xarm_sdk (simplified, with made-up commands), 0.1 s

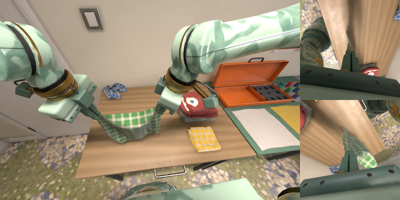R 351 -78 1071, 12 20 -97, -86 51 0, 2. L 355 138 1077, 9 -15 -98, 92 -36 14, 2. Base. Head -8 48. Camera 154 -11 1346, 66 -9 -74, -14 -99 0
right.set_servo_cartesian([351.1, -78.5, 1070.5, -180.0, 13.4, -120.5])
right.set_gripper_position(15)
left.set_servo_cartesian([355.4, 137.8, 1077.1, 171.8, 6.0, 67.7])
left.set_gripper_position(15)
base.move(0.0, 0.0, 0.0)
head.move(-7.9, 47.9)

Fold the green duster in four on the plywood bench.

right.set_servo_cartesian([346.6, -78.6, 1069.1, -180.3, 12.8, -120.5])
right.set_gripper_position(3)
left.set_servo_cartesian([351.2, 138.4, 1074.7, 174.2, 6.9, 77.0])
left.set_gripper_position(0)
